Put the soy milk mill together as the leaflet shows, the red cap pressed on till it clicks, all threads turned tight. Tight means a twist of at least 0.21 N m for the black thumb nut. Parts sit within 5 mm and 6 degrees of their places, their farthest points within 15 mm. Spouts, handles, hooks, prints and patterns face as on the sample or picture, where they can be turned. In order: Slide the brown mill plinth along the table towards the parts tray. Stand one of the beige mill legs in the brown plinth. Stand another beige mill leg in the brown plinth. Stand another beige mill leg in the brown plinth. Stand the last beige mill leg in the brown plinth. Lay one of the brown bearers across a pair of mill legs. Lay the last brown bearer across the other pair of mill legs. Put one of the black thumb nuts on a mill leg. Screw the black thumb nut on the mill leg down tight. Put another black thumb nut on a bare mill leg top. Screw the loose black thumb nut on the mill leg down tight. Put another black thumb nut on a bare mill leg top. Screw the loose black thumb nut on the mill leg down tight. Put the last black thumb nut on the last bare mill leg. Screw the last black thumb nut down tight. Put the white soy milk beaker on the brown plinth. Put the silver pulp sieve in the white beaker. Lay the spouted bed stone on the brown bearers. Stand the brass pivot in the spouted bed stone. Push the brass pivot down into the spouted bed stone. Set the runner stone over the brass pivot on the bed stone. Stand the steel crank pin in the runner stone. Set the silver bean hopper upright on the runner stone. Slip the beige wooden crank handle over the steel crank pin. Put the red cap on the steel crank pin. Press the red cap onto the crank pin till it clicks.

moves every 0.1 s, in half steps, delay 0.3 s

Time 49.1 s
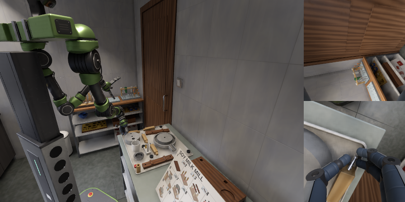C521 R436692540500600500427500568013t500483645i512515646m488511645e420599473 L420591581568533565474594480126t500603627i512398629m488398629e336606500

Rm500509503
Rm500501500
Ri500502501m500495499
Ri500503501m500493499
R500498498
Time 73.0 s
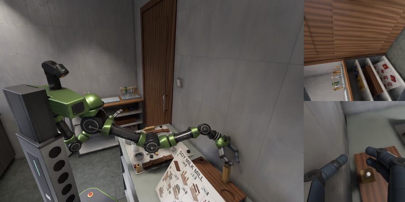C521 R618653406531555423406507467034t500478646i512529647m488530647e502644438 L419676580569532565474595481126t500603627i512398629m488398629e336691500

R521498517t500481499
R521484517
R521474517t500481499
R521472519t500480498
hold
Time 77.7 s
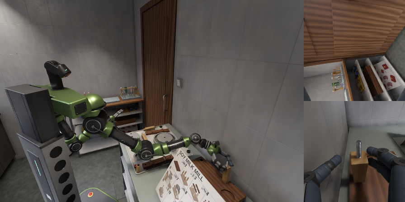C521 R613664411539527412409496459046t500467645i512531647m488531647e490660442 L421676580568533565474594480126t500603627i512398629m488398629e336691500

R492502492500498498500
R485508487502494494500t500505499i500496499m500496499
R485516487t500511497i500491498m500491498
R487518491502494496500t500517496i500486497m500486497
R494514496t500497501i500502501m500502501
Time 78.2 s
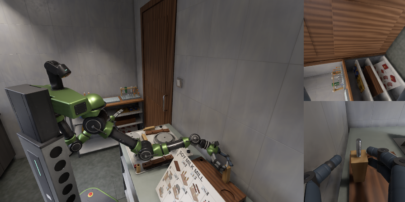C521 R612666410541527413410497457043t500469645i512529646m488530646e488662442 L421676580568533565474594480126t500603627i512398629m488398629e336691500

hold
Rt500489503i500509502m500509502
Rt500502501i500497500m500496500
Rt500511500i500491500m500489500
Rt500505499i500496499m500496499
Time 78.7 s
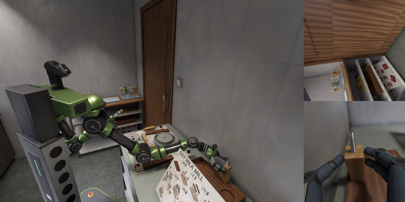C521 R611668410543527414411498455042t500470645i512528647m488529647e486665441 L421676580568533565474594480126t500603627i512398629m488398629e336691500

Rt500516495i500487497m500488497
Rt500502500i500495500m500499500
Rt500513496i500490497m500489497
Rt500525489i500480493m500479493
Rt500535481i500473488m500472488
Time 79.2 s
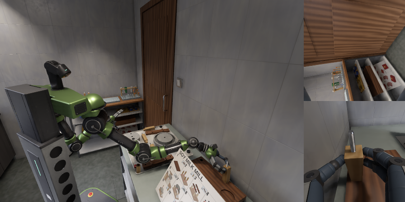C521 R611668409543527414411498455026t500478644i512521646m488521646e486665441 L421676580568533565474594480126t500603627i512398629m488398629e336691500

hold
Ri500473488m500472488
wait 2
R498496498502500500500
R500496496504500502500
R500496492508500504500
R501494490510500505500
R503494488512500505500
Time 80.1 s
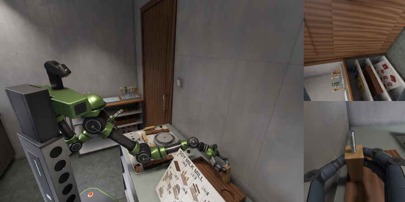C521 R611668409542527414410499456023t500480644i512520646m488520646e486664441 L421676580568533565474594480126t500603627i512398629m488398629e336691500

R503496488512500505500
R501498490510500503500
R500500492
R500506494504500502500
R500514494
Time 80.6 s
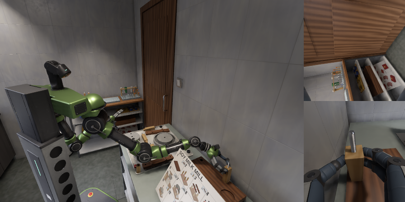C521 R612668407541535416410498456023t500480644i512520646m488520646e488662439 L421676580568533565474594480126t500603627i512398629m488398629e336691500

R500520496
R498524496
R498526496
hold
hold
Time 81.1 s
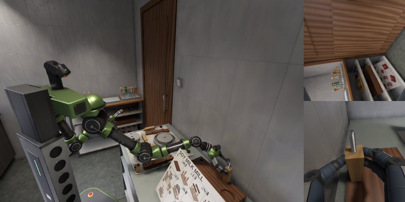C521 R612668407541537417410499456023t500480644i512521646m488520646e489662439 L420676580569533565474594480126t500603627i512398629m488398629e336691500

hold
R500530496
R500536496
R500544494
R500546494
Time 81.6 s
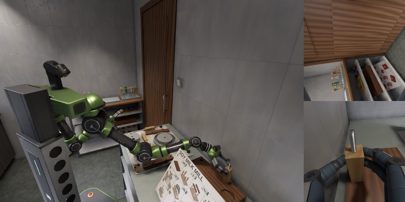C521 R612669407541537417410499455023t500480644i512521646m488520646e489662439 L420676581569533565474594480126t500603627i512398629m488398629e336691500

R500546494
R500544494
R498544494
hold
hold
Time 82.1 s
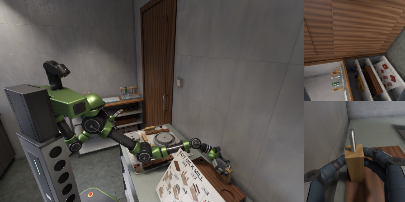C521 R612672407541536417410500455023t500480643i512521646m488521646e489662439 L420676581569533565474594480126t500603627i512398629m488398629e336691500

R498524494
R498514494
R500506494
R500500494t500525488i500479492m500478492
R498498494t500509497i500492498m500492498
Rt500499500i500501500m500501500
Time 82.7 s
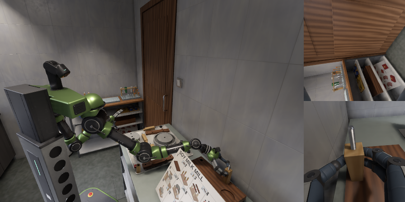C521 R612672407541537417410499455023t500480643i512521646m488521646e488662439 L420676581569533565474594480126t500603627i512398629m488398629e336691500

Rt500498500i500502500m500502500
Rt500497500i500503500m500503500
Rt500497500i500503500m500504500
Rt500493501i500505500m500506500
Rt500493501
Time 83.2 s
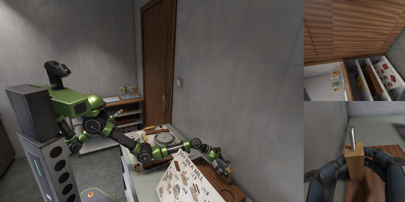C521 R613672406541538417410499456029t500477644i512523646m488523647e488662438 L421676580568533565473594480126t500603627i512398629m488398629e336691500

Rt500495501
Rt500498501i500502500
hold
hold
R498494498 L498496500
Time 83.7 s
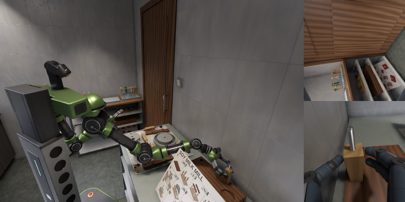C521 R612672406541538417410499456042t500470645i512529646m488529647e488662438 L421676580568533565474594480126t500603627i512398629m488398629e336691500

R498482498e502482500 L498484500e500484500
R498464498e500464500 L498466500e500466500
R498446500e500448500 L498448498e502450502
R496434500e502444500 L496436498e506446506
R496436500e502446500 L496438498e506446506
R498440500e502446500 L498442500e504448504
R498446498e502448500 L498448500e502448502
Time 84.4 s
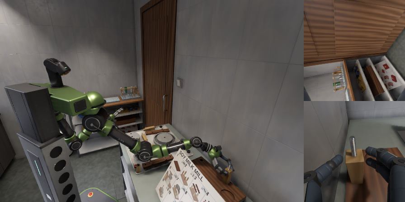C521 R613665406541538417410499456042t500470645i512529646m488529647e488656438 L421669580568533565474594480126t500603627i512398629m488398629e336685500

R498448498e500448500 L498448500e502448500
R496448498e500448500 L498448498e500448500
R496452498e500448500 L498452498e498448498
R496462500e500452500 L498464498e494452494
hold
